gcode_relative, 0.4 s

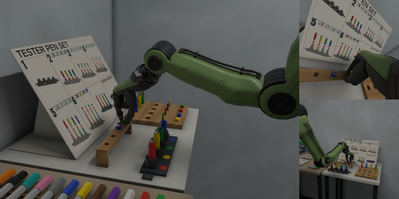R 574 -293 911, 4 -2 -100, 92 -38 5, 3, tips 15 33 124, 16 59 125, 7 44 66, -10 41 58. Camera 269 366 1208, 31 -90 -31, -94 -34 3

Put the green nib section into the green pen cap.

G91 G1 X0.2 Y-0.3 Z8.8 A0.0 B0.0 C-0.3 S0.0
M100 (middle) 0.1 1.2 -2.9
M100 (ring) 0.0 1.7 -2.2
